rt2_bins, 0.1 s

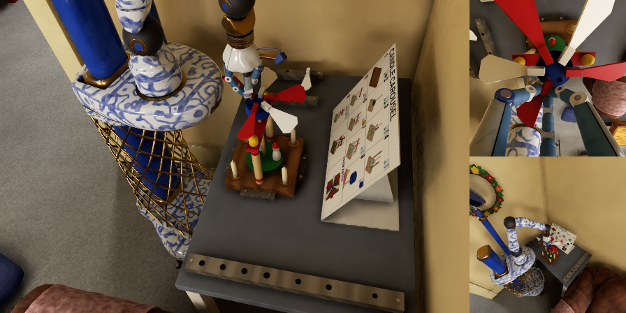R 390 -22 1064, -8 2 -100, -27 -96 0, 5, tips 0 -19 146, 6 3 146, -4 3 146. Base. Camera 839 -630 1694, -43 49 -75, 84 52 -14

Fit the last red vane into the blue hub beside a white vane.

0 128 128 126 128 128 128 236 128 128 128 128 128 128 128 128 128 128 128 128
